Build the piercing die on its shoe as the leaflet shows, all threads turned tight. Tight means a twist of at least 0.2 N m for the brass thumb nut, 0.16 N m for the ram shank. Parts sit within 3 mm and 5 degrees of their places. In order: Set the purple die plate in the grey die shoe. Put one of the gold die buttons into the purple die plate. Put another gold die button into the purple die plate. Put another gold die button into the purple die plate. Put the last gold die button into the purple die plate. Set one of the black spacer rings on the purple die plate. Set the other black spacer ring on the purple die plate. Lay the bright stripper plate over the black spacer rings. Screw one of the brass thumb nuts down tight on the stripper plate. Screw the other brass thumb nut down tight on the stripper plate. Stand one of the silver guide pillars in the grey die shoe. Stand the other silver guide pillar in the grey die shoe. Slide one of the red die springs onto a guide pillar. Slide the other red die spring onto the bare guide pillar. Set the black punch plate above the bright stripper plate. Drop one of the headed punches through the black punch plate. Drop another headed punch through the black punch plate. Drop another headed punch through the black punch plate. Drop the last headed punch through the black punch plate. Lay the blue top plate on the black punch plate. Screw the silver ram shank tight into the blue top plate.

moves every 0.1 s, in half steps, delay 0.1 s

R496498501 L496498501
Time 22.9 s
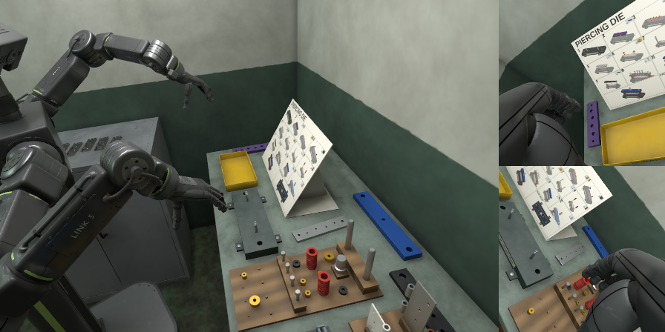C533 R461601364500600500582500558081t513490603i518589604m503590605r489590602l476588586e391591309 L446584492500600500418500442081t513510603i518411604m503410605r489410602l476412586e357535511

R496502501 L496504499
R496514501e502516500 L496514499e502518498
R498532500e502534500 L498532500e502536498
R498550500e500550500 L498550502e502552498
R498562500e498558500 L498564502e504560501
R498564500e496558499 L498566502e502560500
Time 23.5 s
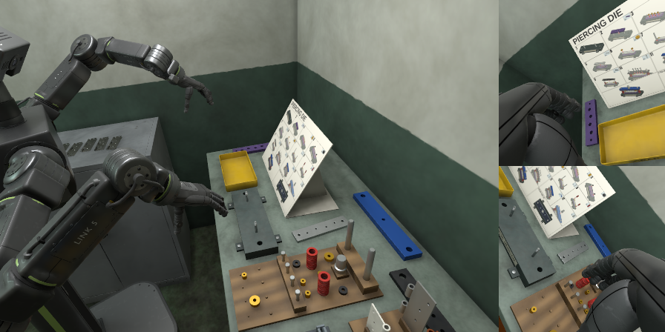C533 R461607365500600500582500558081t513490603i518589604m503590605r489590602l476588586e391597309 L446590492500600500418500442081t513510603i518411604m503410605r489410602l476412586e357542511

R496562501e498558500 L496562501e502560500
R496558501e500556500 L496556499e502558500
R496552501e502554500 L496552499e502556498
R498552500e502554500 L496554499e502556498
R498552500e502554500 L496554501e502556498
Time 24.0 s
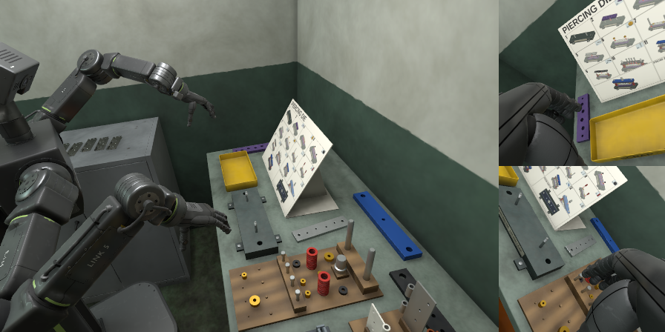C533 R461619365500600500582500558081t513490603i518589604m503590605r489590602l476588586e390609309 L446603492500600500418500442081t513510603i518411604m503410605r489410602l476412586e357554511

R498546500e504554501 L496546501e500554498
R498532502e508544501 L498532502e501544496
hold
hold
hold
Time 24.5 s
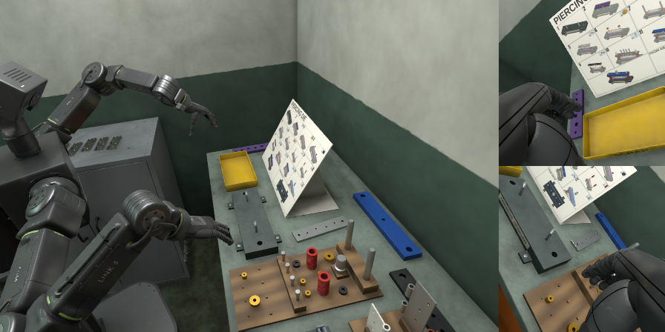C533 R461627365500600500582500558081t513490603i518589604m503590605r489590602l476588586e391617309 L446610492500600500418500442081t513510603i518411604m503410605r489410602l476412586e357561511

hold
R487494518500494500500 L484496510
R477490541500486500500 L472492524
R464482575500476500500 L450482547
R453476600500468498500e543478511 L431476566
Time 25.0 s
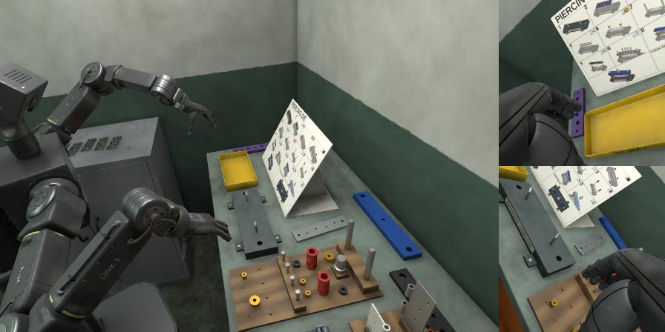C533 R459626370500600500578500563081t513490603i518589604m503590605r489590602l476588586e393616310 L442609495500600500418500442081t513510603i518411604m503410605r489410602l476412586e353561514

R444470619500462498500 L414470581
R439470626500460500500 L405470588
R439470624500460500500 L400468591e393498558
R445474615500462500500e581472539 L400468593e388492543
R455478592502470500500e569476538 L398466593e385494536
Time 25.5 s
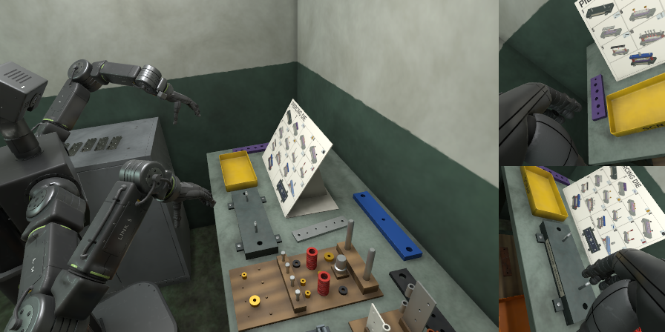C533 R447620395501600499558500581081t513490603i518589604m503590605r489590602l476588586e407610315 L424603513500600500418500442081t513510603i518411604m503410605r489410602l476412586e333559526

R467484566502478500500 L398466593e387506534
R480490537 L398466593e391520535
L398466593e398530532
L400466593e402536527
L400466593e407540523
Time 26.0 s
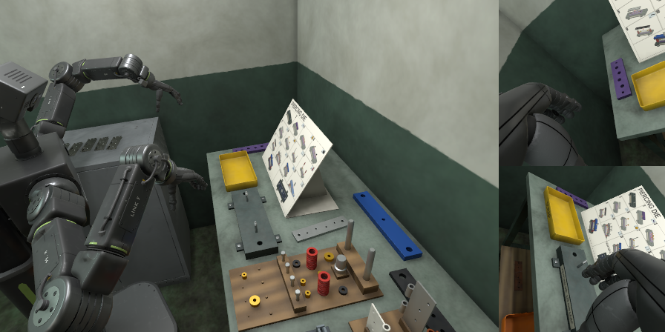C533 R443618403500600500550500587081t513490603i518589604m503590605r489590602l476588586e413607318 L404596532500600500418500442081t513510603i518411604m503410605r489410602l476412586e310563533

L400468593500500500500e412542518
L402468592
L410470583
L422474570
L443480552
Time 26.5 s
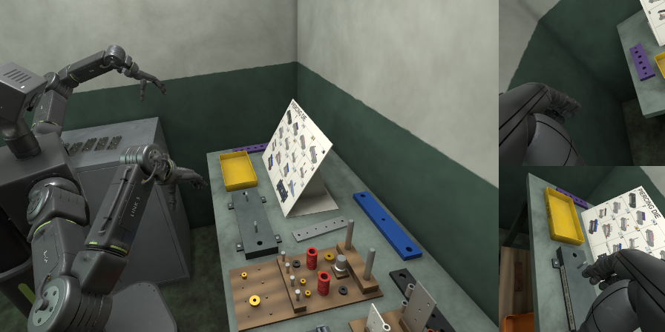C533 R443618403500600500550500587081t513490603i518589604m503590605r489590602l476588586e413607318 L385590550501600499418501443081t513510603i518411604m503410605r489410602l476412586e294572536

L462488534
L479492517
hold
L496498501
hold
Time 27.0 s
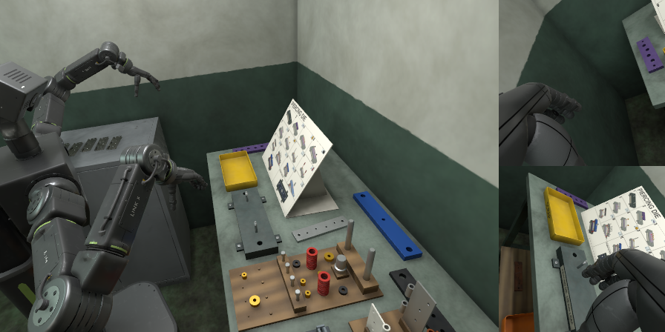C533 R443618403500600500550500587081t513490603i518589604m503590605r489590602l476588586e413607318 L380589554500600500418500442081t513510603i518411604m503410605r489410602l476412586e291574536

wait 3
R496498499 L496498497
hold
hold
R498498498
L498498500
hold
hold
B503499497
B511496486
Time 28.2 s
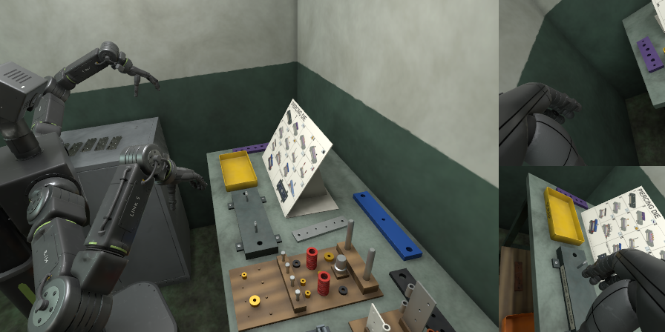C533 R443618403500600500550500587081t513490603i518589604m503590605r489590602l476588586e413607318 L380588554500600500418500442081t513510603i518411604m503410605r489410602l476412586e291574536

B524491471
B536486456
B546481445
B553478436
B557476431
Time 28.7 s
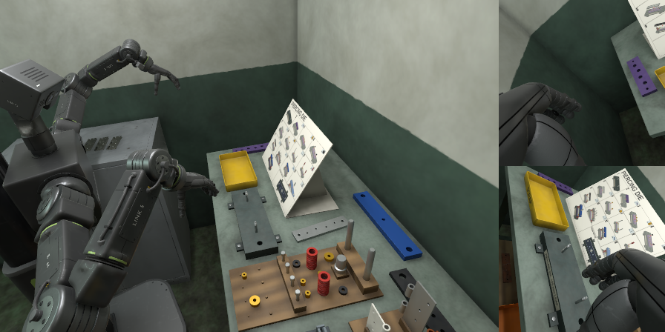C533 R457618391501600500561500579081t513490603i518589604m503590605r489590602l476588586e417607310 L415588550501600500411500454081t513510603i518411604m503410605r489410602l476412586e331574544

B557476430
B555477433
B550479439
B541483449
B530488462
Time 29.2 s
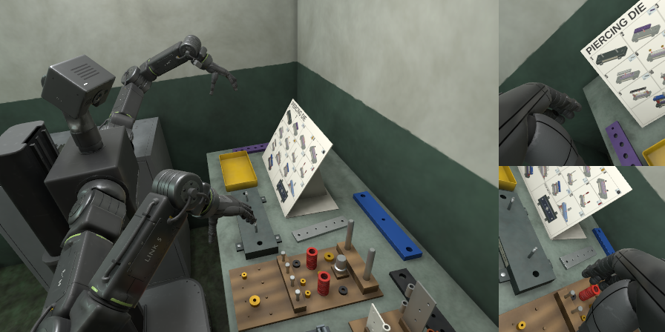C533 R477618368500600500577500564081t513490603i518589604m503590605r489590602l476588586e419607299 L470589532500600500403500474081t513510603i518411604m503410605r489410602l476412586e379574546

B518493477
hold
hold
hold
hold
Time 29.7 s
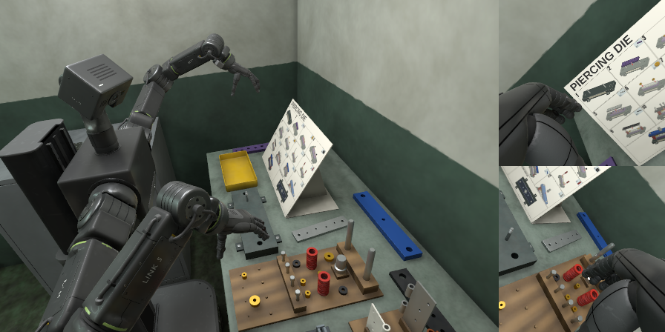C533 R481618359501600500581499558081t513490603i518589604m503590605r489590602l476588586e419607294 L486588523500600500402500481081t513510603i518411604m503410605r489410602l476412586e398574543

hold
hold
hold
hold
R496498501
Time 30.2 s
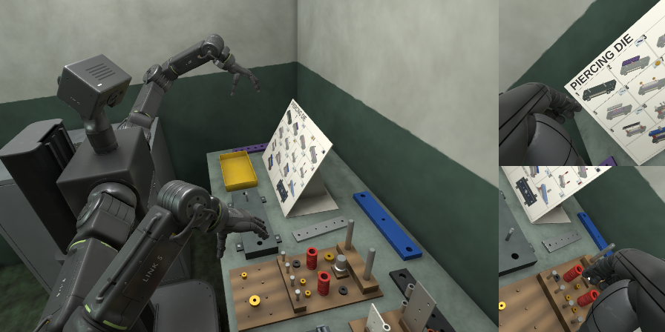C533 R481618359500600500581500558081t513490603i518589604m503590605r489590602l476588586e419607294 L486588523500600500402500481081t513510603i518411604m503410605r489410602l476412586e398574543

hold
hold
hold
Lr500504501
Li501500500m501500500r500524499l501513505
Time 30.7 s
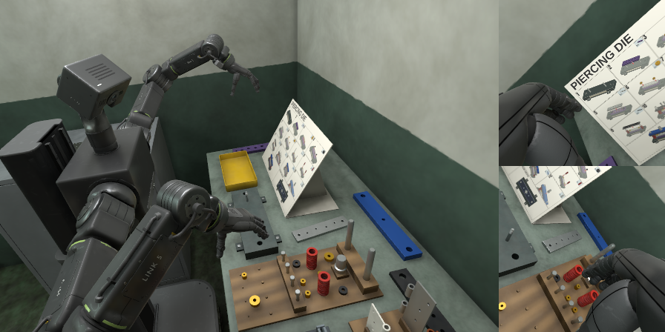C533 R481618359500600500581500558081t513490603i518589604m503590605r489590602l476588586e419607294 L486588523500600500402500481081t513510603i518411604m503410605r489411602l476412586e398574543

Li502500500r501551481l504539502
Lm502500500r502550460l506553481
Lr503529456l504540462
Ll503517464
Lr500500489l501502482
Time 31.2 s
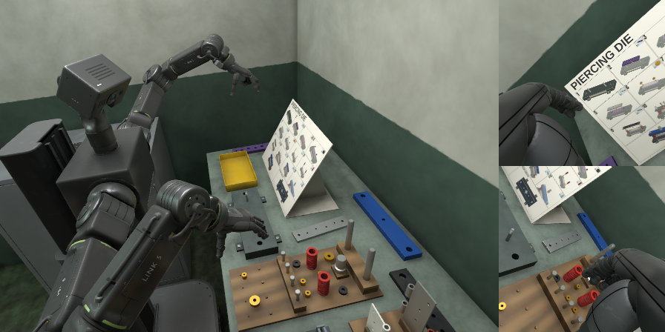C533 R481618359500600500581500558081t513490603i518589604m503590605r489590602l476588586e419607294 L486588523500600500402500481081t513510603i520411604m505410605r492466562l482468562e398574543

Lr500500497l500499494
L498502501500498500500t500496501i500507501m500504500l500499497
L497508505500494500500t500490501i500508501m500510500
L498518509499486498500t500489501i500507501m500511500
L498530517499476496500t500494500i500505500m500505500
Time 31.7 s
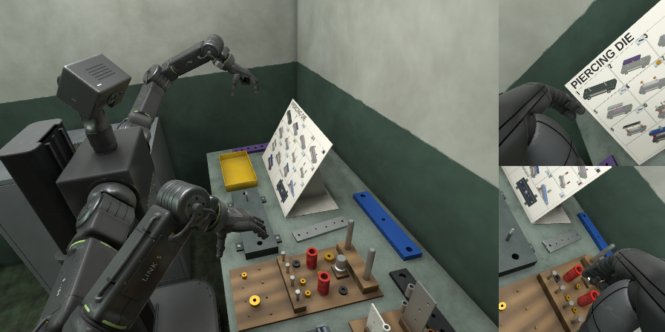C533 R481618359500600500581500558081t513490603i518589604m503590605r489590602l476588586e419607294 L486590524500600500402500479071t513502605i520419605m505419605r492466556l482467550e398574544

L498544523497466497500t500498500i500502500m500501500
L498554530497458497500t500485501i500509501m500507500r500500498l501500499
L499560534497452497500t500498500i501500500m500501500r500500499l501500500
L499562535497450497500t500501500i500500499m500501500
L499562535499450496500i500497499r500500501e499510504
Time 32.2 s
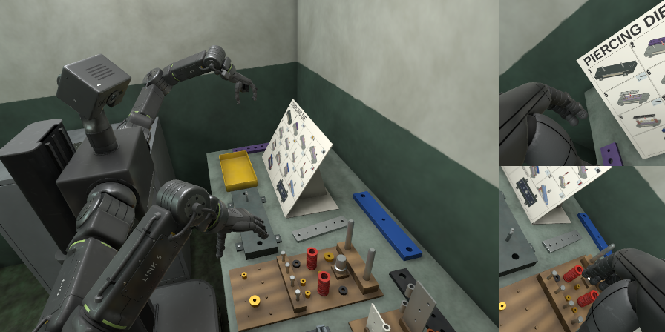C533 R481618359500600500581500558081t513490603i518589604m503590605r489590602l476588586e419607294 L487600529503600498413502451060t513495605i520423606m505423605r492466555l482467550e397579545

L499564534499450496500e498500501
L499562534499450496500e501494498
L499562534499450496500e505494496
L499562534497450497500e510496497
L499564534496450495500e515490494
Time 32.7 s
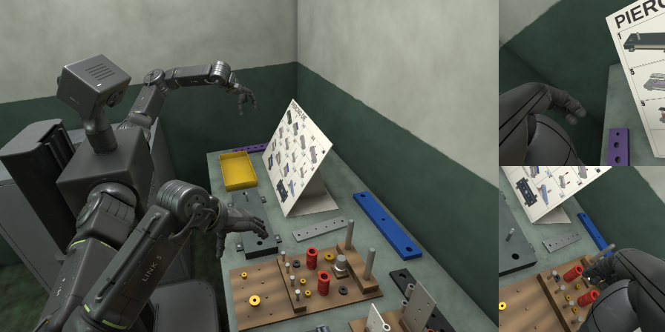C533 R481618359500600500581500558081t513490603i518589604m503590605r489590602l476588586e419607294 L487614537506600498436503424063t513498605i520422605m505423605r492466556l483467550e397579545

L499564534496450495500e519488493
L499562534499450496500e523486492
L497562536499450496500e528488490
L499562534499450496500e534490489
L499564534497450497500e536492488
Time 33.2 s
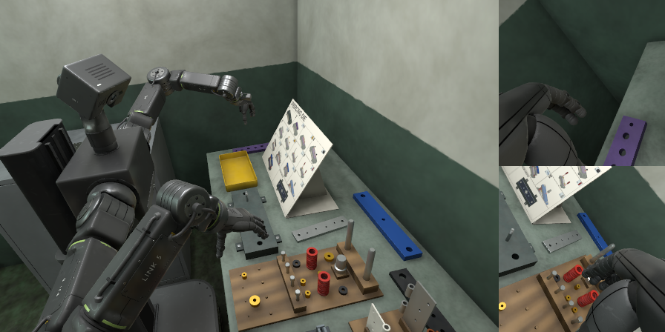C533 R481618359500600500581500558081t513490603i518589604m503590605r489590602l476588586e419607294 L487627544510599499467502406063t513498605i520422605m505423605r492466556l483467550e402576544

L499564534497450497500e540494487
L499564535497452497500e544500488
L501564535498452494500
L501566533498452494500
L499568527499456496500
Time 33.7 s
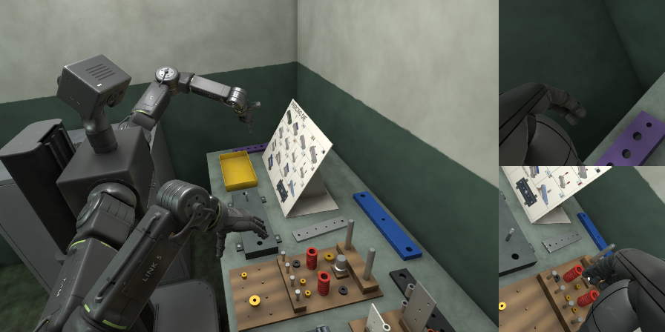C533 R481618359500600500581500558081t513490603i518589604m503590605r489590602l476588586e419607294 L488641551513599501501501400063t513498605i520422605m505423605r492466556l483467550e410577541

L498568521499464498500
L497566513499476498500
L498556507
L497536503
hold
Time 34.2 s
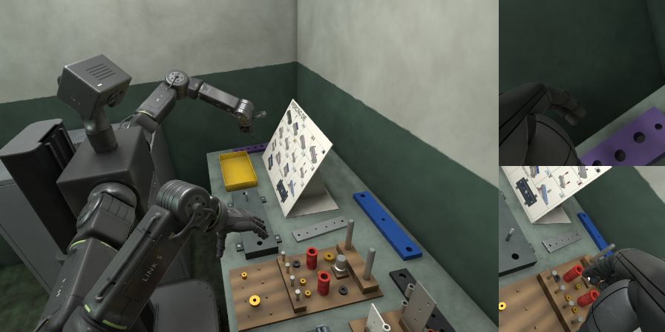C533 R481618359500600500581500558081t513490603i518589604m503590605r489590602l476588586e419607294 L488654554514599503519500402063t513498605i520422605m505423605r492466556l483467550e417581541

hold
hold
L498500501500504500500
L498500501500510500500
L498500501500516500500
L498500501500522500500
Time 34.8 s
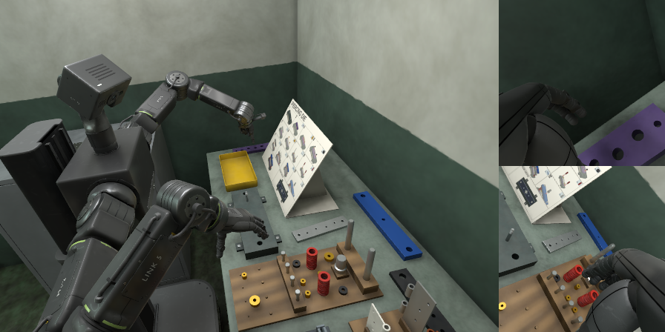C533 R481618359500600500581500558081t513490603i518589604m503590605r489590602l476588586e419607294 L488654554514599502516500401063t513498605i520422605m505423605r492466556l483467550e416582541

L498502501500530500500
L498504501500538500500e462522521
L498504501500546500500e452538528
L498506501500548500500e446554531
L496506501500550500500e443554528
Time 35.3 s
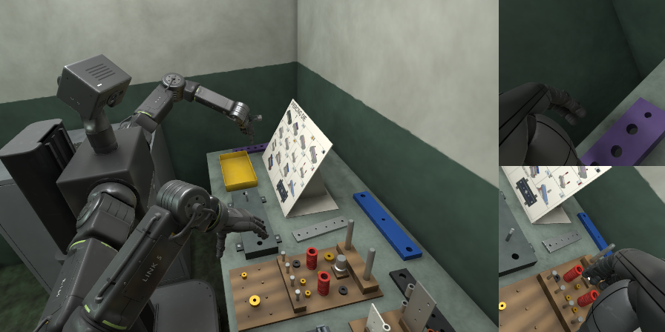C533 R481618359500600500581500558081t513490603i518589604m503590605r489590602l476588586e419607294 L488655554514599499491500400063t513498605i520422605m505423605r492466556l483467550e408587545

L496506501499550498500e444552524
L496504501499550498500e445548519
L498504501499550498500e450546516
L498504501500548500500e454542513
L498504501500550500500
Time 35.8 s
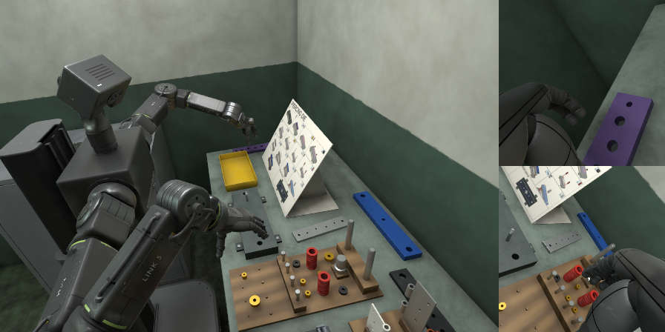C533 R481618359500600500581500558081t513490603i518589604m503590605r489590602l476588586e419607294 L488656554512599494456500410063t513498605i520422605m505423605r492466556l483467550e398597549

L498504501500550500500
L498504501499550498500
L498504501499550498500
L498504501499548498500
L498504501500550500500
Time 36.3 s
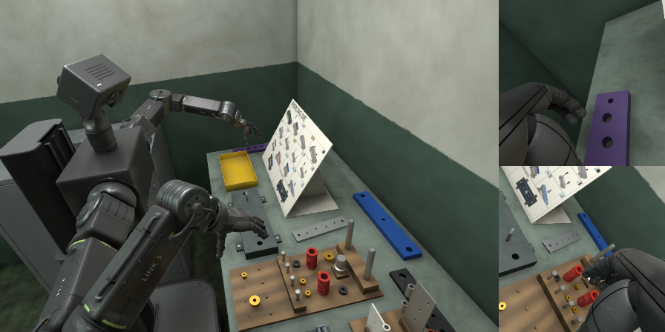C533 R481618359500600500581500558081t513490603i518589604m503590605r489590602l476588586e419607294 L487658554509599490427500431063t513498605i520422605m505423605r492466556l483467550e391601550

L498506501500550500500
L498504501500550500500
L498504501499550498500
L498504501499550498500
L498506501500550500500
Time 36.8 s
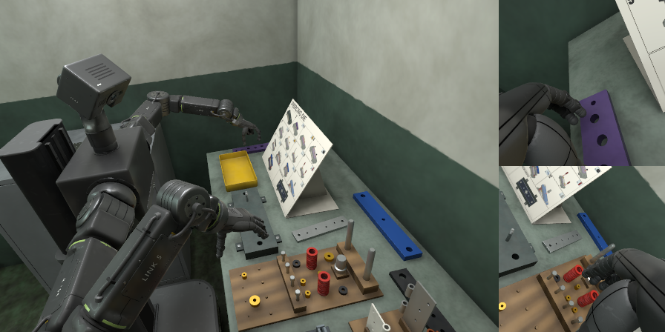C533 R481618359500600500581500558081t513490603i518589604m503590605r489590602l476588586e419607294 L487659554505599487408500461063t513498605i520422605m505423605r492466556l483467550e389602551

L500504500502546499500
L499502498502534499500
hold
hold
L498498499500502500500
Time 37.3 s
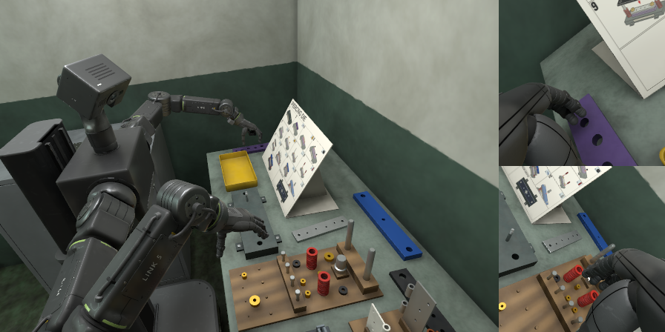C533 R481618359500600500581500558081t513490603i518589604m503590605r489590602l476588586e419607294 L487660554502599487401500485063t513498605i520422605m505423605r492466556l483467550e390602550

hold
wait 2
L498484501500498500500
L498472501500492500500
L498472499500480500500
L496482499500466500500
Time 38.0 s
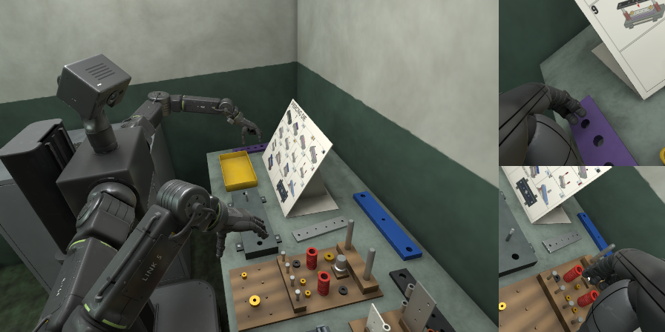C533 R481618359500600500581500558081t513490603i518589604m503590605r489590602l476588586e419607294 L487657554502599486401500483063t513498605i520422605m505423605r492466556l483467550e390602551

L496492499500458500500
L498496499500454500500
L499496498500454500500
L498496499500452500500
L498496499499452498500
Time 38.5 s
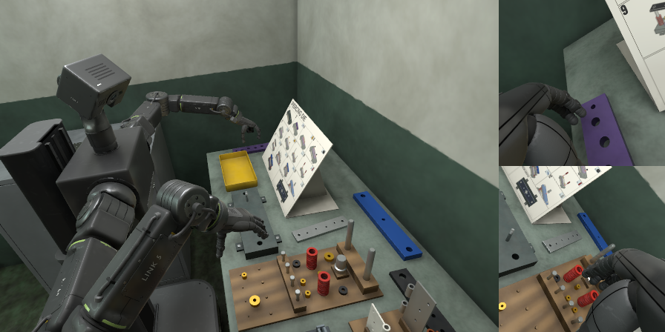C533 R481618359500600500581500558081t513490603i518589604m503590605r489590602l476588586e419607294 L487656554506599487411499455063t513498605i520422605m505423605r492466556l483467550e389602551

L498496499501452498500
L498496499501452498500
L498496499500452500500
L498496499500452500500
L498496499500452500500
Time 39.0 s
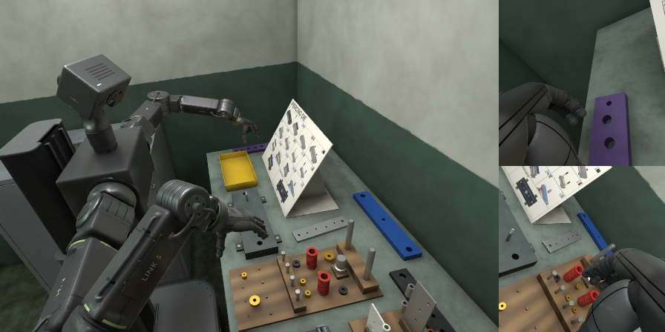C533 R481618359500600500581500558081t513490603i518589604m503590605r489590602l476588586e419607294 L487655554510599490431500427063t513498605i520422605m505423605r492466556l483467550e392601550

L498496499500452500500
L498496499500452500500
L498496499500452500500
L498498499500454500500
L498498499500454500500
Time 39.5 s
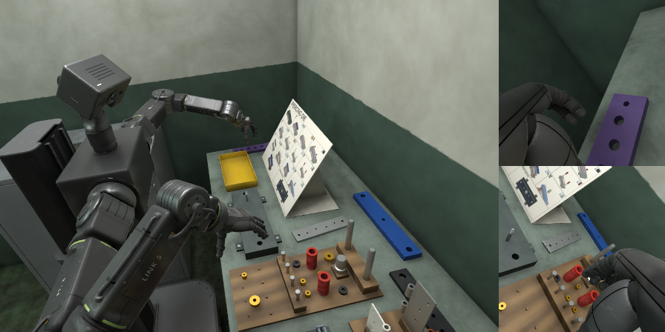C533 R481618359500600500581500558081t513490603i518589604m503590605r489590602l476588586e419607294 L487655554513599494460500408063t513498605i520422605m505423605r492466556l483467550e398599550

L499498498500454500500e545480490
L499498496500452500500e550464486
L499496498500452500500e554440479
L498494499501452502500e557434474
L498494501501456502500e554434471
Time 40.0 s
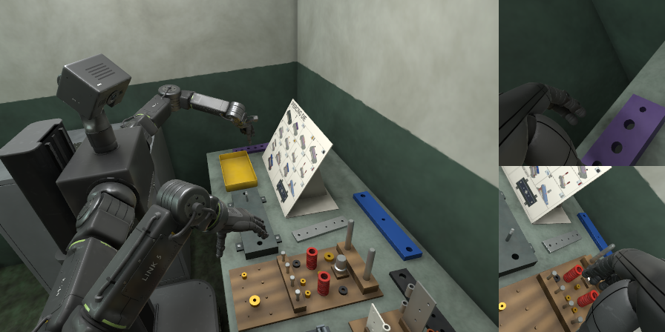C533 R481618359500600500581500558081t513490603i518589604m503590605r489590602l476588586e419607294 L487655554514599498492499400063t513498605i520422605m505423605r492466556l483467550e408592547

L496494501501462502500e548448472
L496496501500468500500e539458475
L496498501500478500500
L498498501500486500500
L498498501
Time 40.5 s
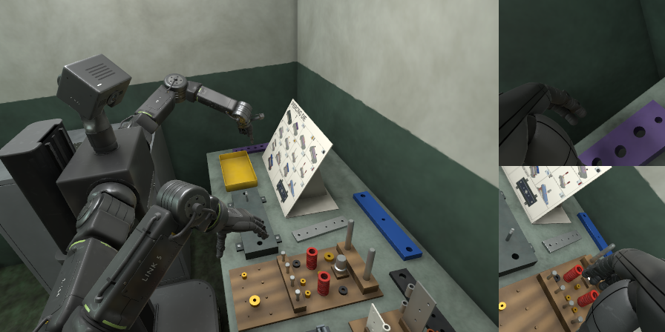C533 R481618359500600500581500558081t513490603i518589604m503590605r489590602l476588586e419607294 L487654554514599502517500401063t513498605i520422605m505423605r492466556l483467550e415584542

hold
hold
L498516499
L499534498e515506496
L499554498502498499500
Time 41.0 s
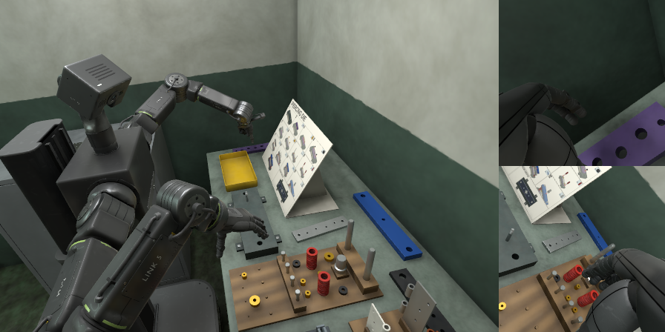C533 R481618359500600500581500558081t513490603i518589604m503590605r489590602l476588586e419607294 L487655554514599502518500402063t513498605i520422605m505423605r492466556l483467550e416584542

L499564498
L498562499
L498552501t500499500i500504500m500503500
L496534501t500497500i500506500m500505500
L498520501i500506500m500505500
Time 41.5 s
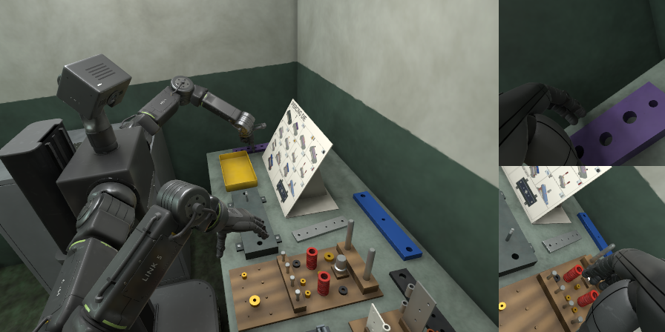C533 R481618359500600500581500558081t513490603i518589604m503590605r489590602l476588586e419607294 L487667554514599503519501402061t513498605i520424605m505424605r492466556l483467550e420588541

Lt500497500i500506500m500505500
Lt500497500i500506500m500505500
Lt500497500i500505500m500505500
Lt500497500i500500501m500505500
Lt500497500i500499500m500505500
